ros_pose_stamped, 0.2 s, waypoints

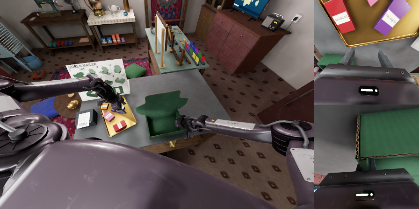R 508 -10 809, 48 30 -82, -53 85 0, 9. L 419 387 895, 17 -23 -96, 84 54 2, 71. Base. Head 20 56. Camera 122 26 1539, 52 19 -83, 34 -94 0
right_pose: {position: {x: 0.5085, y: -0.0100, z: 0.8093}, orientation: {x: -0.265, y: 0.917, z: 0.083, w: 0.287}}
right_gripper: {position: 0.0089}
left_pose: {position: {x: 0.4188, y: 0.3869, z: 0.8955}, orientation: {x: 0.475, y: 0.869, z: -0.059, w: 0.129}}
left_gripper: {position: 0.0706}
base: {forward: 0.0000, left: 0.0000, turn_left: 0.000}
head: {pan: 0.347, tilt: 0.976}

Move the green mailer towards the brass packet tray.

right_pose: {position: {x: 0.5084, y: -0.0100, z: 0.8092}, orientation: {x: -0.264, y: 0.917, z: 0.082, w: 0.289}}
right_gripper: {position: 0.0000}
left_pose: {position: {x: 0.4254, y: 0.4202, z: 0.8888}, orientation: {x: 0.541, y: 0.832, z: -0.045, w: 0.116}}
head: {pan: 0.346, tilt: 0.976}
